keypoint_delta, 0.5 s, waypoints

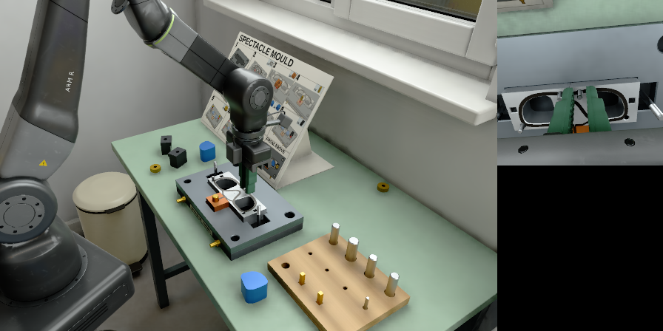R -3 552 743, -2 100 -1, 53 0 -85, 14. Camera 611, 0 56 83, 100 0 0

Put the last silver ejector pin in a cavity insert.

R537460446498501506505501496
